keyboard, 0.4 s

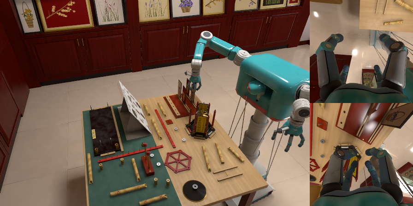R 289 943 1451, 1 100 0, 100 -1 1, 30, tips 0 -22 123, 22 0 123, 0 22 123, -21 0 123. L 651 835 790, 0 100 1, -91 0 41, 106, tips 0 60 123, 59 0 123, 0 -60 124, -60 0 123. Base. Camera 1178, -1 59 80, 100 2 0

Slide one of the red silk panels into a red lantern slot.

R> a39 f12 w81 q40
